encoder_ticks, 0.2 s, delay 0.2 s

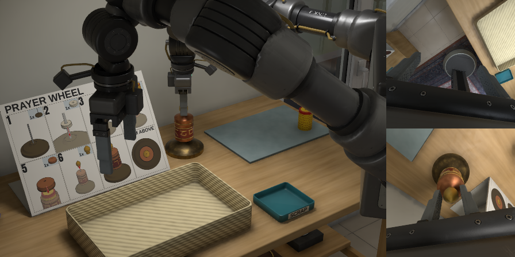R joints 93 32 -118 40 -74 22 -94, 639 -478 141, 0 0 -100, -24 97 0, 36. L joints 135 25 -124 85 -83 40 140, 552 283 433, 0 0 -100, 0 -100 0, 110. Torso joints 755. Base. Camera 188 1190 982, 22 -86 -47, -97 -24 -1
3106,2414,707,2505,1202,2293,982,36,3581,2337,638,3014,1100,2506,3636,110,755,0,0,2048

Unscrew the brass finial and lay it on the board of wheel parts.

3093,2414,732,2491,1193,2277,1582,36,3575,2342,641,3021,1105,2499,3644,110,760,0,0,2048
